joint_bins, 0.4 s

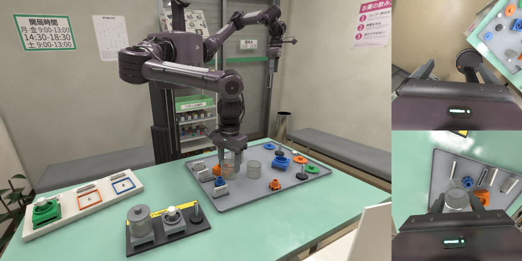R joints 72 60 -86 90 -78 -9 44, 479 -341 102, 0 0 -100, -96 27 0, 57. L joints 145 43 -137 100 -80 36 134, 483 286 376, 0 0 -100, 0 -100 0, 110. Torso joints 846. Base. Camera 698 -882 452, -51 79 -35, 85 53 -5

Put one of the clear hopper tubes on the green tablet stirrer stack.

123 187 134 168 129 135 110 109 127 127 128 127 128 128 127 255 128 128 128 128
